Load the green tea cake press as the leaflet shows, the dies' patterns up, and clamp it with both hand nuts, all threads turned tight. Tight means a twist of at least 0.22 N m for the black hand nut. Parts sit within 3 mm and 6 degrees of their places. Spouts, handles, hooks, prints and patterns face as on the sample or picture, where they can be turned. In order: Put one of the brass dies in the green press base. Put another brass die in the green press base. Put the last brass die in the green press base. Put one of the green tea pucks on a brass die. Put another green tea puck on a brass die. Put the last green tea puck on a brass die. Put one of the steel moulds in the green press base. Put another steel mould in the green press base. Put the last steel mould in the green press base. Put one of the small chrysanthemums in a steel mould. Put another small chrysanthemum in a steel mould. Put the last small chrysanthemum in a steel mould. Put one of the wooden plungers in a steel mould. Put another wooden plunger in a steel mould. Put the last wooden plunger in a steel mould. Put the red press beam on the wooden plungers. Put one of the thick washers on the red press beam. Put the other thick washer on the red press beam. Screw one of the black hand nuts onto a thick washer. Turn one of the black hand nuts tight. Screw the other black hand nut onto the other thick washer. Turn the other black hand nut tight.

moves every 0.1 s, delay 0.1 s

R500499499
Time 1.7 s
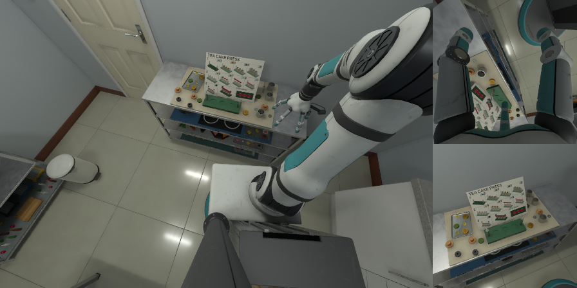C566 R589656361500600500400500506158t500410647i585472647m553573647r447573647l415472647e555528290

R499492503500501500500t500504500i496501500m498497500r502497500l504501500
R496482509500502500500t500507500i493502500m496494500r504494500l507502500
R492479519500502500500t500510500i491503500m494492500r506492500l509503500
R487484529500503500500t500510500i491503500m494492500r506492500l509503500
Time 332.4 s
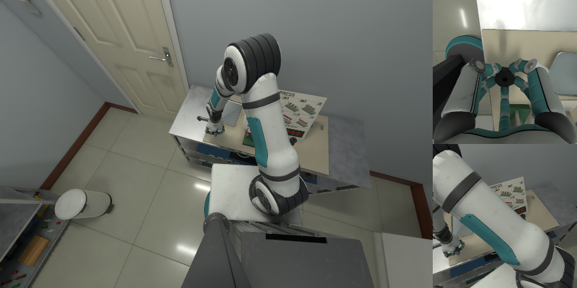C566 R492705364500600500592500540031t500476646i524493646m514519645r486519646l477493646e513552322

R510486499500481500500
R511487499500481500500
R510487499500481500500
R510487498500481499500
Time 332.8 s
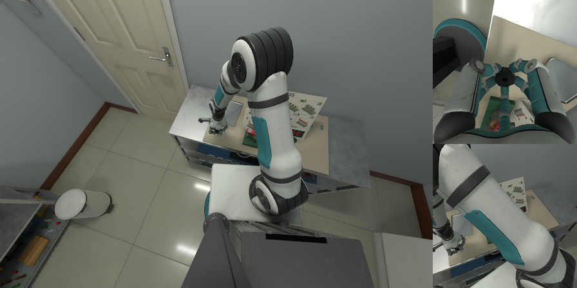C566 R496699363500600500575500567031t500476646i524493646m514519645r486519646l477493646e517547318

R511487498500481499500
R512487498500481500500
R511487499500481500500
R511488498500481500500
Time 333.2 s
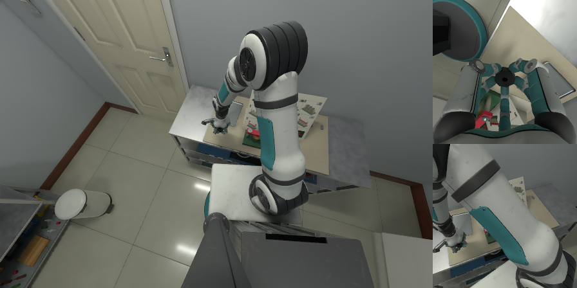C566 R500694363500600500556500583031t500476646i524493646m514519645r486519646l477493646e520544316

R512488498500481500500
R512488499500481500500
R512488499500481500500i478505488r514482488l522504488
R512489498500481500500
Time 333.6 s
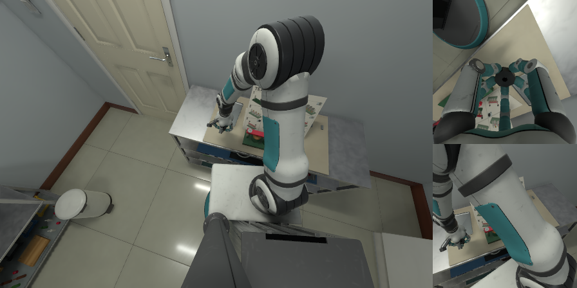C566 R506689363500600500526500597031t500476646i524492646m514519645r486519646l477493646e524540312

R512488498500481500500
R512488498500481500500
R512488499500481500500
R512489498500481500500
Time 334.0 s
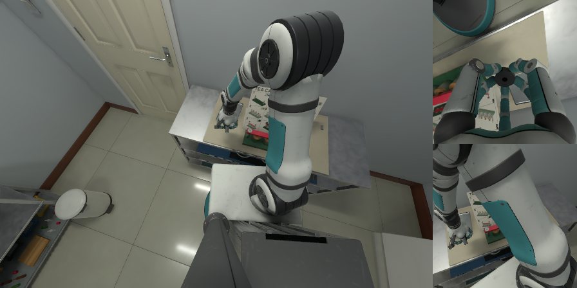C566 R510684363500600500498500600031t500476646i524492646m514519645r486519646l477493646e528537308

R512489499500481499500
R513489498500481499500
R513489498500481500500
R513489498500481500500
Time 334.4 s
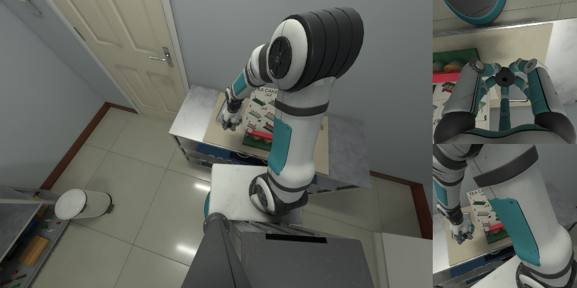C566 R515680362500600500473500596031t500476646i524492646m514519645r486519646l477493646e530535306

R513489499500481500500
R513489499500481500500
R513490498500481500500
R513490498500481500500
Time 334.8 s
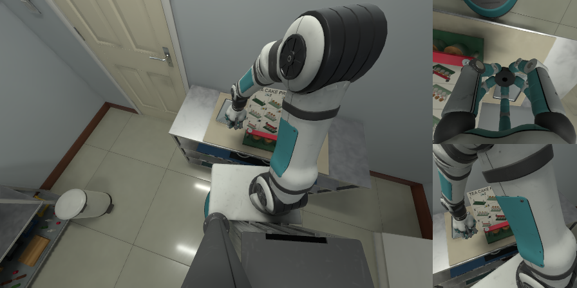C566 R520676362500600500447500585031t500476646i524492646m514519645r486519646l477493646e533532302

R513490498500481500500
R514490498500481500500m487485490l522503488
R514491498500481500500
R515492499500481499500
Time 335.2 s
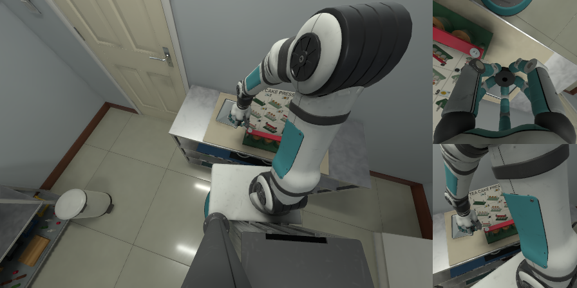C566 R526672362500600500423500563031t500476646i524492646m514519645r486519646l477492646e537530298

R515492499500481499500
R515493498500481500500
R515494498500481500500
R516495499500481500500
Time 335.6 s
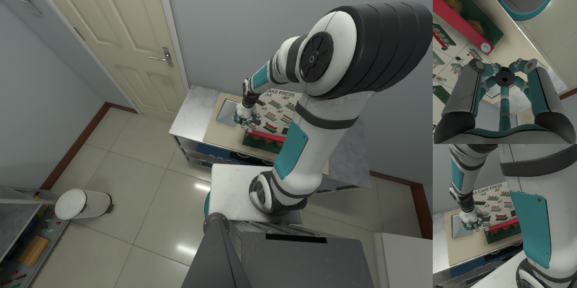C566 R531669362500600500409500542031t500476646i524492646m514519645r486519646l477492646e538529296

R516496499500481500500
R517498498500481500500
R517500498500481500500
R516502498500481500500
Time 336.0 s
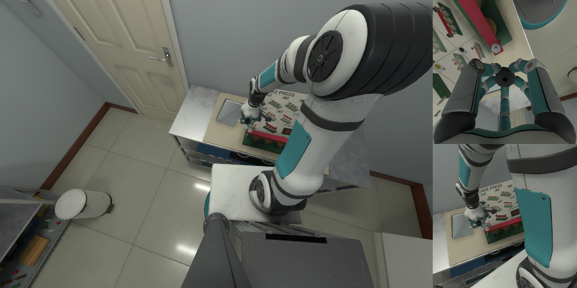C566 R538668362500600500401500515031t500476646i524492646m514519645r486519646l477492646e541529295

R515504498501481500500
R514507498501481500500
R512509498500481499500
R509509498500483499500
